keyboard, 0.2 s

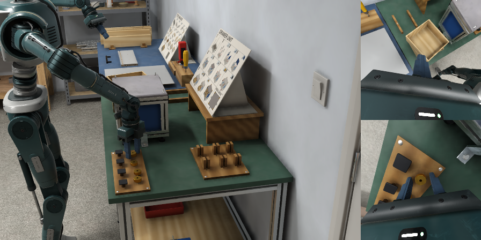R -197 797 1484, 0 100 0, 56 0 83, 44. L -387 495 2185, 56 76 -32, -49 -1 -87, 0. Base. Camera 1641, -1 41 91, 100 2 0

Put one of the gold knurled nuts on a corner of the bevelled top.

R> x40
